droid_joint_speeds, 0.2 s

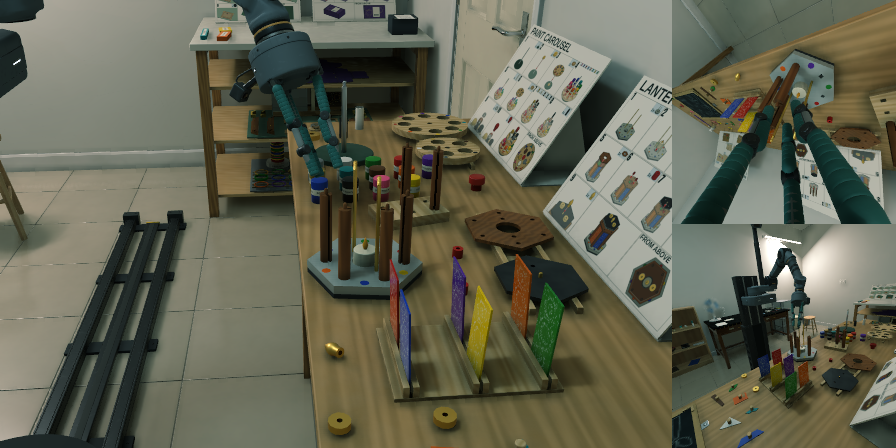R joints -52 59 51 97 -82 31 31, 640 -65 995, 30 -48 -83, -26 79 -55, 31. Torso joints 892. Base. Camera 563 -1033 1360, 9 90 -43, 100 -10 0

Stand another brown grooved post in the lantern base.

[0.53, -0.59, -0.43, 0.00, 1.56, -0.36, -0.11, 0.76, 0.000, 0.000, 0.000, 0.00]
